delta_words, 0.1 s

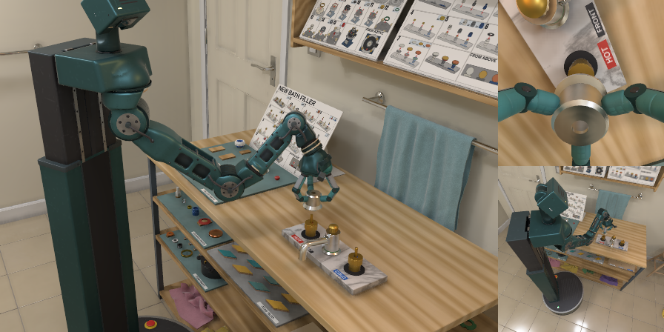R 201 753 1378, 0 100 0, -90 0 44, 42, tips 0 -30 137, 25 15 137, -25 14 136. Base. Camera 899, 1 42 91, 100 -1 0

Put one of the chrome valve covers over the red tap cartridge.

R right 1 down 10 near 3 tipaway 0 close 15t500512494i485491491m514492492 B500500500
